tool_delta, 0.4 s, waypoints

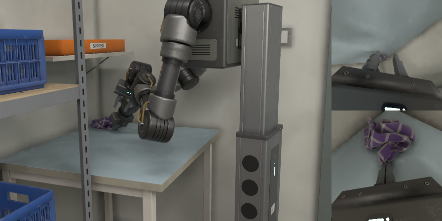R -263 440 1913, -43 68 59, 81 0 59, 2. L -192 275 1599, -44 75 49, -89 -44 -12, 36. Base. Camera 1236, 0 18 98, 100 1 0

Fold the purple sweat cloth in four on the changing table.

R500500498500499501499 B500500500
